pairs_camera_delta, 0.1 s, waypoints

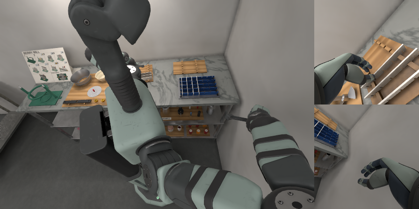R 389 59 588, 24 45 86, 61 -76 23, 14, tips 13 26 105, 20 53 106, 5 52 106, -9 34 55. L -167 -284 1220, 13 58 81, 7 81 -59, 15, tips 12 -26 105, 20 -52 105, 5 -53 106, -8 -34 55. Base. Camera 862, -13 -58 -81

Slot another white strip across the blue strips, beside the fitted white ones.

R: position x=+0 y=+1 z=+0 rotation rx=+0.0 ry=-0.5 rz=+0.2 grip=-1 thumb thumb_x=-1 thumb_y=+0 thumb_z=+0 index index_x=+0 index_y=+0 index_z=+0 middle middle_x=+0 middle_y=-1 middle_z=+0 ring ring_x=+0 ring_y=+0 ring_z=-1 | L: position x=+1 y=+3 z=+4 rotation rx=+0.2 ry=+0.0 rz=+0.6 grip=+1 thumb thumb_x=+0 thumb_y=+0 thumb_z=+0 index index_x=+0 index_y=-1 index_z=+0 middle middle_x=+0 middle_y=+0 middle_z=+0 ring ring_x=+0 ring_y=+0 ring_z=+0 | base forward=+0 left=+0 turn_left=+0.0
